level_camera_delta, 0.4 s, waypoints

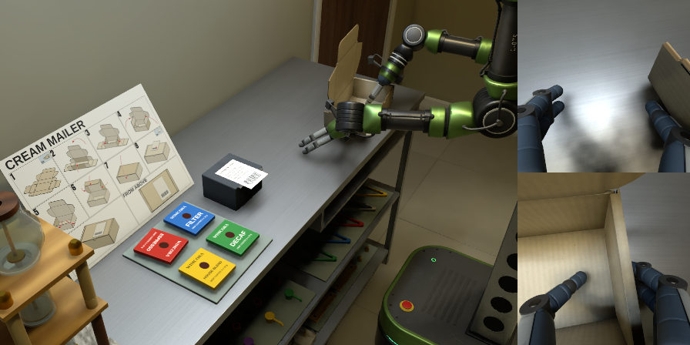R 380 868 1603, -32 91 28, 50 -9 86, 45, tips 0 -32 145, 12 31 146, -12 31 146. L 179 869 1334, -47 74 48, 76 7 64, 111, tips 0 66 145, 12 -62 147, -12 -62 147. Base. Camera 891, 0 59 80, 100 0 0

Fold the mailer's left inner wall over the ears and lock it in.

R502506500501500499505t500495501i500500500m500500500 L520471523504488496487t500492500i500504500m500506500 B500500500
